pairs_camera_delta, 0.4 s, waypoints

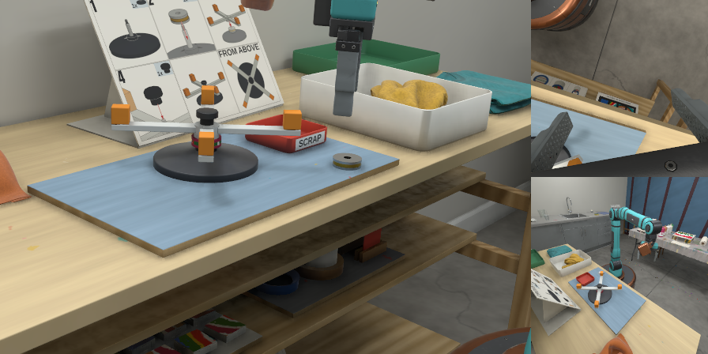R 95 -99 983, -6 94 34, -15 33 -93, 110. Camera 466, 5 -94 -34

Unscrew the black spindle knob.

position x=-40 y=-17 z=+68 rotation rx=-9.3 ry=+21.1 rz=+20.4 grip=-40
